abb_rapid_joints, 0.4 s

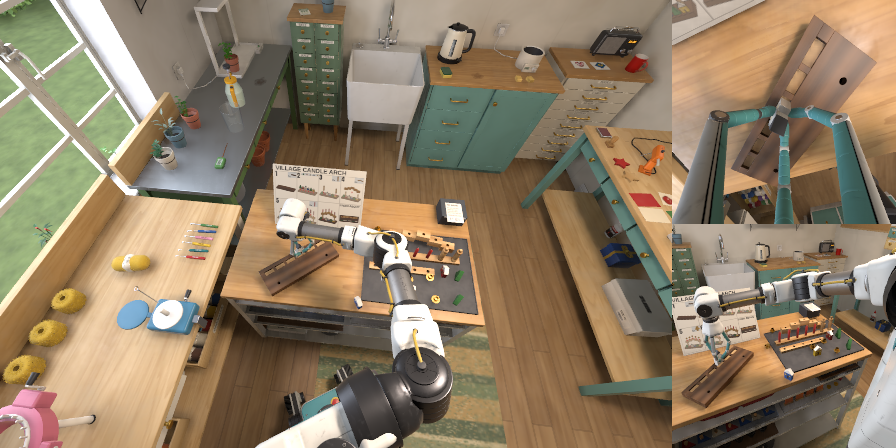R joints 67 27 -82 79 70 -83 -138, 660 -128 71, 1 0 -100, -99 -17 -1, 18, tips 0 -20 200, 11 6 199, -10 7 199. Torso joints 478. Base. Camera 56 -21 1175, 51 -23 -83, -40 -91 1
MoveAbsJ [67.3,27.0,-81.8,78.7,70.1,-82.9,-138.5], vmax, fine, tool0;
g_MoveTo 17.5;
Set_thumb [0.0,-20.3,199.9];
Set_index [11.0,6.5,198.9];
Set_middle [-10.4,6.7,199.0];
Set_torso [478.0];
Set_base [0.0,0.0,0.0];

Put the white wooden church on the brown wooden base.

MoveAbsJ [66.1,27.5,-81.6,78.7,69.5,-81.2,-138.2], vmax, fine, tool0;
g_MoveTo 2.4;
Set_thumb [0.0,-13.7,197.6];
Set_index [10.1,2.1,198.1];
Set_middle [-9.4,1.9,198.1];
Set_base [0.0,0.1,0.0];
